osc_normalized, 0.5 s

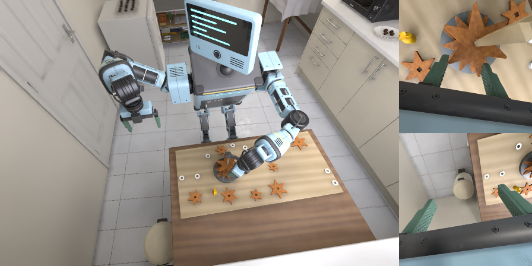R 392 -407 1152, 0 0 -100, 0 100 0, 110. L 520 -32 863, -24 -24 -94, -71 70 1, 59. Base. Camera 899 -219 1769, -57 4 -82, 14 99 -5

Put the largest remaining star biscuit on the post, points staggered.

[0.000, 0.000, 0.000, 0.000, 0.000, 0.000, -1.00, 0.000, 0.000, -0.130, 0.000, 0.000, 0.000, 0.05, 0.000, 0.000, 0.000]
